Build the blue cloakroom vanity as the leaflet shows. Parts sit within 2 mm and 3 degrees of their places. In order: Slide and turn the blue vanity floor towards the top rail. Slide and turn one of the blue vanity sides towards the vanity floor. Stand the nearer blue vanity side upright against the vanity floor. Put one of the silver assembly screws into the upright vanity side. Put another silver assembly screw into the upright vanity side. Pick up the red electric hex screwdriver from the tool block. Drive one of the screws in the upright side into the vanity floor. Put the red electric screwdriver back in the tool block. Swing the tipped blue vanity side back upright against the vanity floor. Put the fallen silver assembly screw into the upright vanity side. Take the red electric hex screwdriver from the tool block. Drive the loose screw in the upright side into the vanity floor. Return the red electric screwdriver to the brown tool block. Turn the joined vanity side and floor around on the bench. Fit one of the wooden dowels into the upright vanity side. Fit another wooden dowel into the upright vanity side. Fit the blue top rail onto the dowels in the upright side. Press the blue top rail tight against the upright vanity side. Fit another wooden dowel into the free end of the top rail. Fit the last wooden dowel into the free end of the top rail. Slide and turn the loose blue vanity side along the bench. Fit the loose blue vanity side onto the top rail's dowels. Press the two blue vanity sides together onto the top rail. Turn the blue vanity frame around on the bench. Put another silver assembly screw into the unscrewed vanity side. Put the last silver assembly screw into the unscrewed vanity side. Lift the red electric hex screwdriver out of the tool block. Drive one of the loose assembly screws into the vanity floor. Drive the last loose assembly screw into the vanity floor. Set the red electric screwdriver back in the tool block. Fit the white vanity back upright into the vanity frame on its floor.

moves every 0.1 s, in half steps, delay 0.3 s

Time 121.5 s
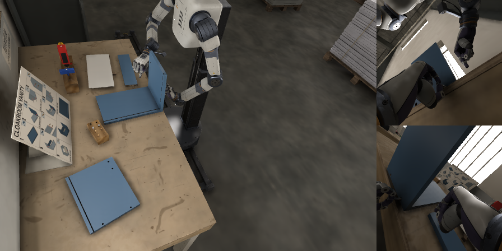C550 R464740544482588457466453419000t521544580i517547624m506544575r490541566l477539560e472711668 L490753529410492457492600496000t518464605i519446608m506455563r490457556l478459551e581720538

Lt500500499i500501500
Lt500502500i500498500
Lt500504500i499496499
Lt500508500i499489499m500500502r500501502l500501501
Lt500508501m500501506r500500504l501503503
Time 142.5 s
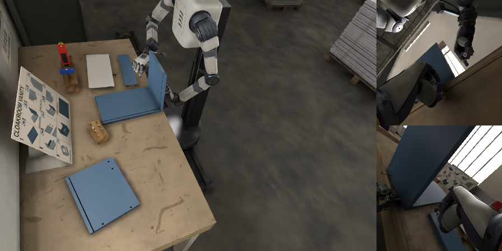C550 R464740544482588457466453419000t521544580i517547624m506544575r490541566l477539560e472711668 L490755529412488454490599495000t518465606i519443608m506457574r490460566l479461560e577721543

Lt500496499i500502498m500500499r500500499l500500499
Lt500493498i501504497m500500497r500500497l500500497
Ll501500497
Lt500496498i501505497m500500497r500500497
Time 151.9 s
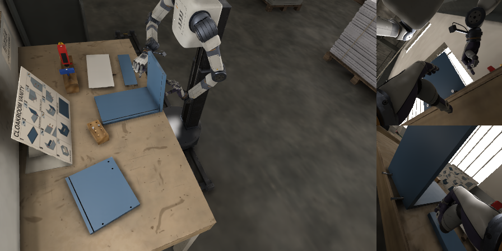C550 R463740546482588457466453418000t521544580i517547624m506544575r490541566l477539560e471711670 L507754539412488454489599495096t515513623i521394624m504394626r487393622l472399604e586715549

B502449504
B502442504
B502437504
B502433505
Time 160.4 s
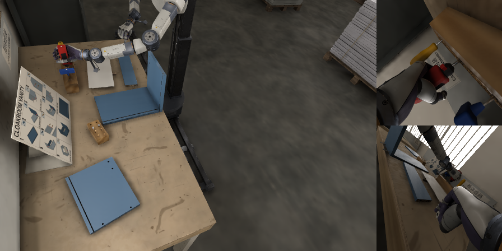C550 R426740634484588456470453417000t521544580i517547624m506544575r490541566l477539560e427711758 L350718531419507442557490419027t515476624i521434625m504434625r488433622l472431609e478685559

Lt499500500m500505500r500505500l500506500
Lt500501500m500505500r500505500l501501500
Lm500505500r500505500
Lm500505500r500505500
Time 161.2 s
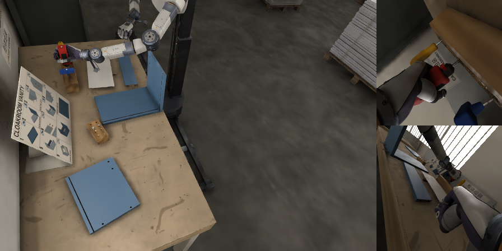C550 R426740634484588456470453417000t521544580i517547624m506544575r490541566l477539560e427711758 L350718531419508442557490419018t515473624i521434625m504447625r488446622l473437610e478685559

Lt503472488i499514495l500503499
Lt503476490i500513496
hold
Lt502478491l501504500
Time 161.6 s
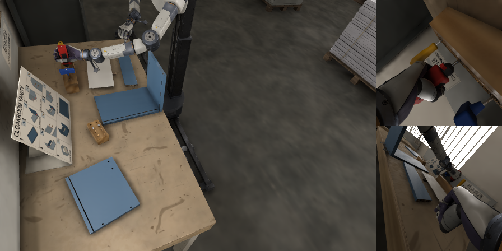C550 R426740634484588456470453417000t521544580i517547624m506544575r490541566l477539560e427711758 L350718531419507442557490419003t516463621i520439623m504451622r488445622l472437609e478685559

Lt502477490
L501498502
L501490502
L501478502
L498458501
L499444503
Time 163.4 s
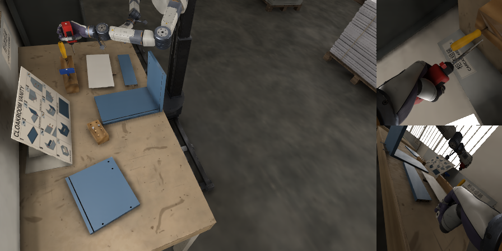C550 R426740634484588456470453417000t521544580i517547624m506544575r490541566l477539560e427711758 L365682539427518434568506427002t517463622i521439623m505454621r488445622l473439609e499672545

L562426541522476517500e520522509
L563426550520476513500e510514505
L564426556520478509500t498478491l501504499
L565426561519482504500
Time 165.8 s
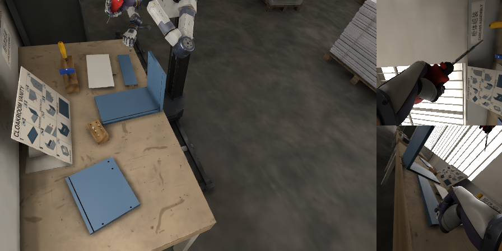C550 R443740606494588453489453412000t521544580i517547624m506544575r490541566l477539560e418711727 L436645534472538412592538488002t516464622i521439623m505454621r488445622l473440609e533676537

B511530579
B512527574
B512524567
B512520559
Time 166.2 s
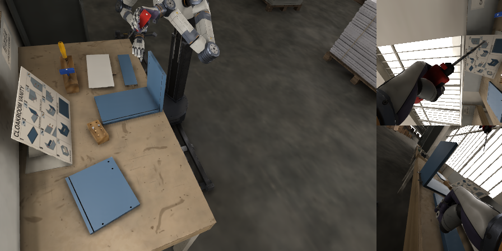C550 R466740580505588453510453412000t521544580i517547624m506544575r490541566l477539560e413711692 L475645508493538408592538509001t516463622i521440623m505454621r488445622l474438609e569676534

B511516550
B508512539
B506508527
B503504515
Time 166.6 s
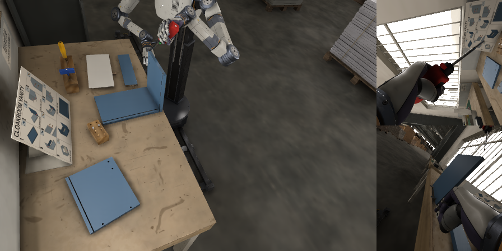C550 R485740563513588455526453415000t521544580i517547624m506544575r490541566l477539560e412711664 L507645494509539408589538525001t516463622i521440623m505454621r488445622l473438609e594676536

Lt499479492i499509498m500502499l500503499
hold
hold
Li500511497
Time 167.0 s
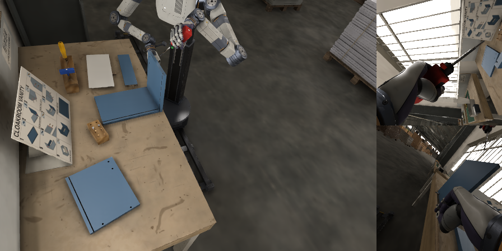C550 R491740559516588456530453417000t521544580i517547624m506544575r490541566l477539560e413711655 L516645491514539409587538530002t516463622i521440623m505454621r488445622l473438609e602676538

hold
hold
hold
hold
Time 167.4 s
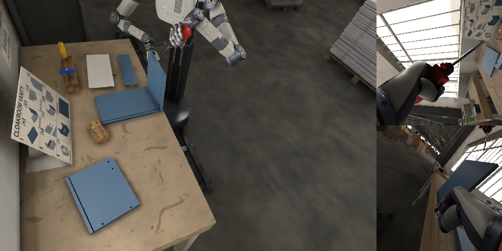C550 R490740559516588456530453417000t521544580i517547624m506544575r490541566l477539560e413710656 L516645491514538409587538530002t515464622i521439623m505454621r488445622l473438608e601676538

R493500497500506500500 L508514502505498504500
R485500491500514500500 L524536501510494508500
R475500483500524500500 L542562502515488512500
R466500476500530500500 L552578503520486516500
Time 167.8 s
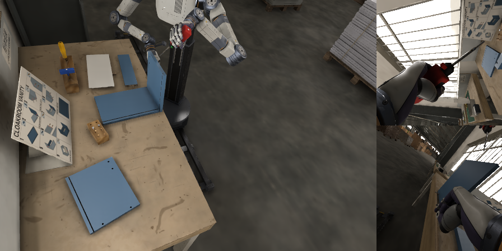C550 R490740559516588456529453417000t521544580i517547624m506544575r490541566l477539560e413711656 L516646491515539409587539531002t515464622i521439623m505454621r488445622l473438608e602676539

R460500474500536500500 L554592506522484519500
R458500475498536501500 L550594508520482520500
R458500475498538501500 L545598514520478520500
R458500475500536500500e538520497 L538596519518476522500e529526553
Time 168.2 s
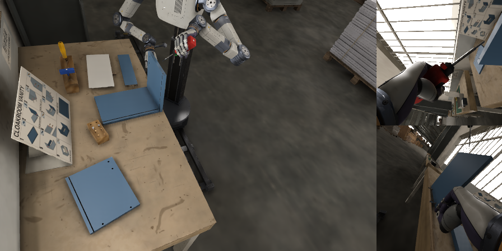C550 R483740554507588454512453413000t521544580i517547624m506544575r490541566l477539560e419714658 L526661492518551416580543543002t515464622i521439623m505454621r488445622l473438608e612680548

R460500474500536500500e537518488 L534598524519476523500
R458500472501536502500 L529594527518476524500
R460498474501536502500 L523594533516474525500
R461498475500536500500 L516594537515474524500
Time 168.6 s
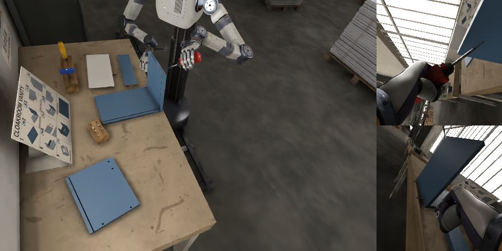C550 R474740549495588453490453412000t521544580i517547624m506544575r490541566l477539560e427718658 L534682495521565427565547560002t515464622i521439623m505454621r488445622l473438608e619685559

R468500480498528501500 L512594542515474524500
R477500486500520500500 L509592544513474525500
R489500493501510502500 L506588546513474525500e481550564
L502588548513472525500e479548563
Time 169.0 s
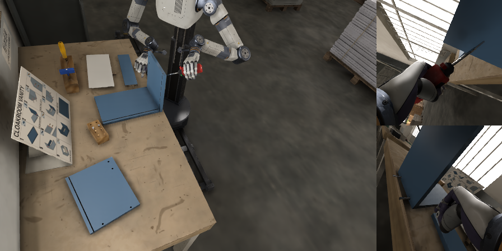C550 R466740544485588456470453417000t521544580i517547624m506544575r490541566l477539560e435722655 L538702503521576438544549575002t515464622i521439623m505454621r488445622l473438608e618696571

L499586550513472525500t501478492l499502500e475546565
L495588555513474525500e473544569
L494588558513474525500e472540572
R500498500 L493584559514474522500e470534571
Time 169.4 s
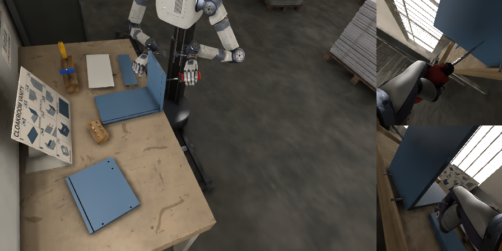C550 R464740543482588457466453418000t521544580i517547624m506544575r490541566l477539560e436722654 L539720513517584449520548585002t515464622i521439623m505454621r488445622l473438608e614706584

L489584564516474521500l500503500e467530571
L485582566516474521500e466526566
L485582569517474520500
L484580572519476519500l501504499
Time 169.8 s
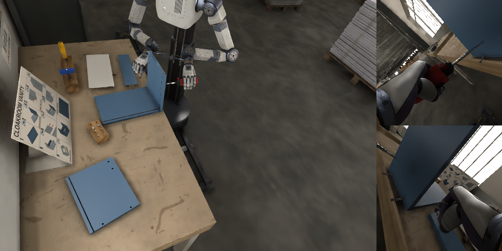C550 R464740543482588457466453418000t521544580i517547624m506544575r490541566l477539560e436722654 L537738525511591460497541591002t515464622i521439623m505454621r488445622l472438609e608713599

L481578574520476516500
L479574572519478514500
L483558558516482511500e472508542
L487540544513488509500e483504525
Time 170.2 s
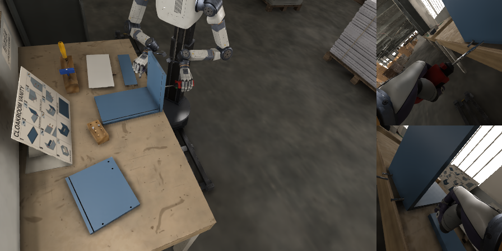C550 R464740543482588457466453418000t521544580i517547624m506544575r490541566l477539560e436722654 L534755540505596473476528593002t516464622i521439623m505454621r488445622l473439609e601717613

L493520523508492505500
hold
hold
hold
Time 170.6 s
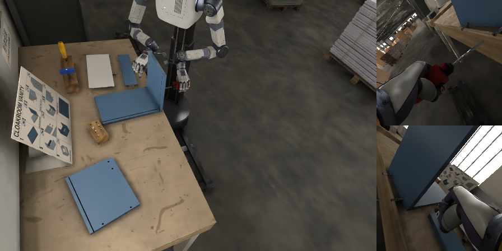C550 R464740543482588457466453418000t521544580i517547624m506544575r490541566l477539560e436722654 L531765549501598481465518592002t516464622i521439623m505454621r488445622l473439608e597718619

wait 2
R488502481500492500500 L494498494500502500500
R474504462500484500500 L486498490
R455508436502472499500e429470460 L481498486500502500500
R444512419502464499500e414456446 L481496486500502500500
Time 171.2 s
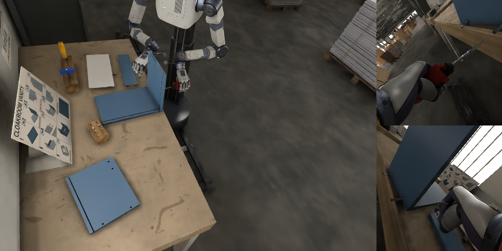C550 R464740542483588457468453418000t521544580i517547624m506544575r490541566l477539560e435722654 L531765549501598482465518592002t516464622i521439623m505454621r488445622l473439608e596718619

R438510409502460499500e406444434 L489498493
R439510408502458499500e413434430 L496498498
R439508408503458498500e417424422
R440508410503460498500e426412417
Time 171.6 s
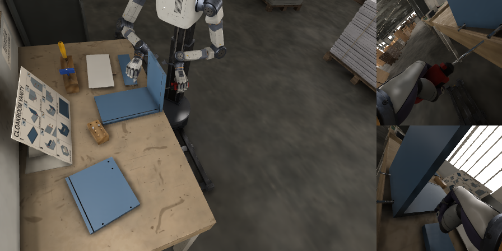C550 R454742527493589455487454412000t521544580i517547624m506544575r490541566l477539560e420714644 L527765547501598482467518593002t516464622i521439623m505454621r488445622l473439608e593720617

R449514428502468499500e446424426
R463522450500478500500e469444444
R481530477500488500500
R494530494
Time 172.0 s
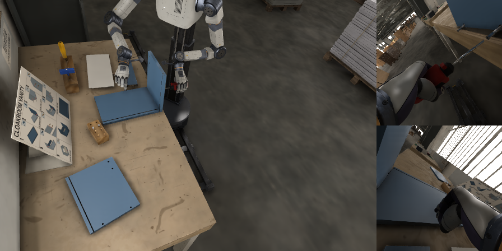C550 R443745510505590456510456411000t521544580i517547624m506544575r490541566l477539560e406699628 L527765547501598482467518593002t516464622i521439623m505454621r488445622l473439608e593720617

R500530504
R502528506
R499532506
R499540506
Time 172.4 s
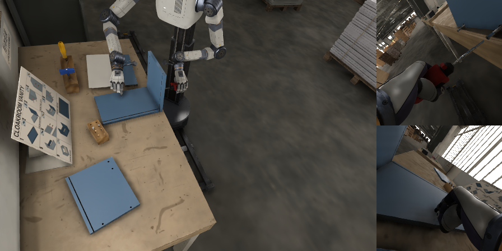C550 R441750507507590456515456412000t521544580i517547624m506544575r490541566l477539560e406697624 L528765547501598482467518593002t516464622i521439623m505454621r488445622l473439608e593720617

R499544506
R499548506i500499500
hold
Ri501497499
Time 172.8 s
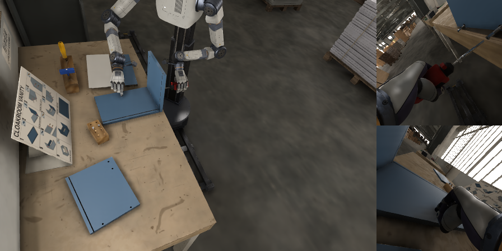C550 R441750508508588454515453413000t521544580i517550625m506544575r490541566l477539560e407698625 L528764547501598481467518592002t516464622i521439623m505454621r488445622l473439608e593720617

Ri501495498
Lm500502498
Ri501492497
Ri501492498
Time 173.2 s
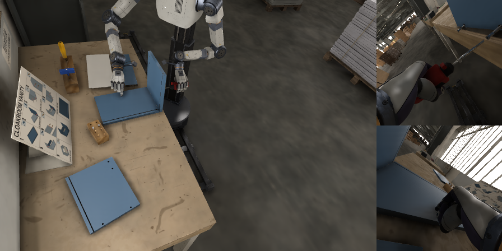C550 R441750508508588453515453413000t521544580i516552626m506544575r490541566l477539560e407699626 L528764548501598481467518592002t516464622i521439623m505454621r488445622l473439608e593720617

hold
Ri501492497 L496502490
Ri501493498 L495502489
L495502489
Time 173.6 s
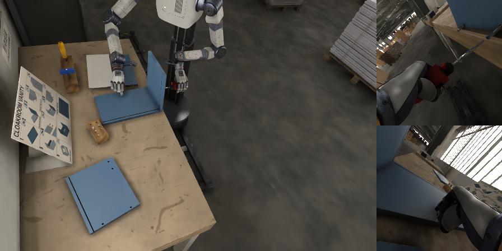C550 R441750508508588453515452413000t521544580i517552626m506544575r490541566l477539560e407699626 L528764548501598481466518592002t516464622i521439623m505455620r488445622l473439608e593720617

Ri502490497
hold
hold
L496502493t501478491m500501500
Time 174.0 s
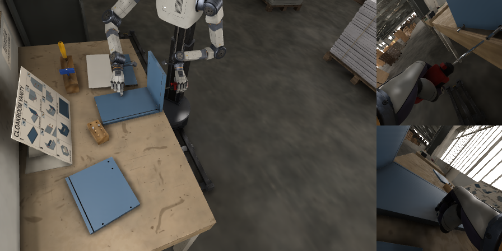C550 R441750508508588453515453413000t521544580i517551625m506544575r490541566l477539560e407699626 L527765547501598481466518592002t516464622i521439623m505455620r488445622l473439608e593720617

L493502493
L489502490
L489500490
L490500492
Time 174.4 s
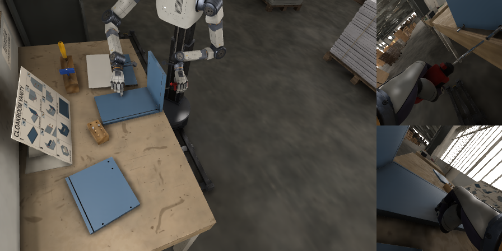C550 R441750508508588453515453413000t521544580i517550625m506544575r490541566l477539560e407699626 L527765546501598481466518592002t516464622i521439623m505454620r488445622l473439608e592720616

Ri501491497 L490500492
hold
L493500493
L492500491
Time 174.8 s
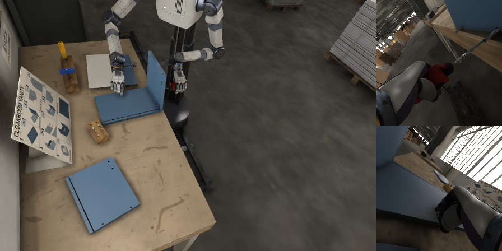C550 R441750508508588453515453413000t521544580i517550625m506544575r490541566l477539560e407699626 L525765546501598481466518592002t516464622i521439623m505454620r488445622l473439608e591721616

Ri502490496 L492500491
hold
Ri502489495
Ri502488495
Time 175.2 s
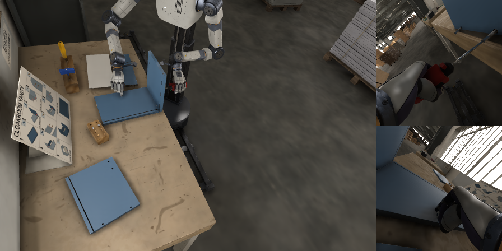C550 R441750508508588453515453413000t521544580i517550625m506544575r490541566l477539560e407699626 L525765545501598481467518593002t516464622i521439623m505454620r488445622l473439608e590721616

Ri502487495
hold
Ri502486495
L493500493
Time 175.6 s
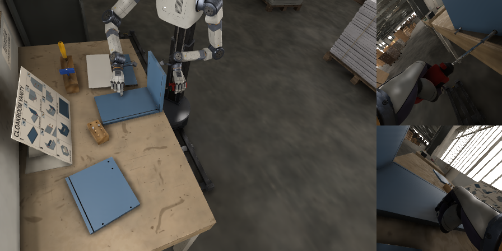C550 R441750508508588453515452413000t521544580i517550625m506544575r490541566l477539560e407699626 L524765545501598481466518592002t516464622i521439623m505454620r488445622l473439608e590721616

R500548504 L490500492
Ri503487495 L486500492
R503548508 L483498492
L482498490
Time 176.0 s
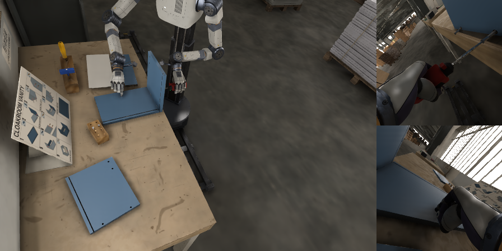C550 R441750507508588453515453413000t521544580i517548625m506544575r490541566l477539560e407699626 L524765545501598481466518592002t515464622i521439623m505454620r488445622l472439608e590721615

Ri495489495 L483498487
R506550510
Ri497490496 L482496490t504479492l503504499
Ri501492496 L485498491
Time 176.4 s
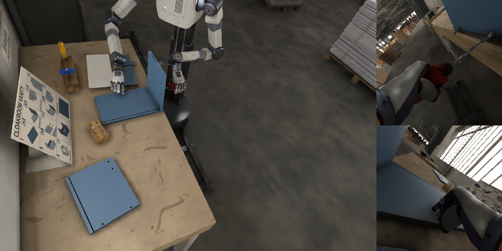C550 R442750507509588453514453413000t521544580i523545624m506544575r490541566l477539560e407699625 L524765545500598481466518592002t514464622i521440623m505454620r488445622l471438609e589722615

L484498489
hold
hold
R490550504i501491496
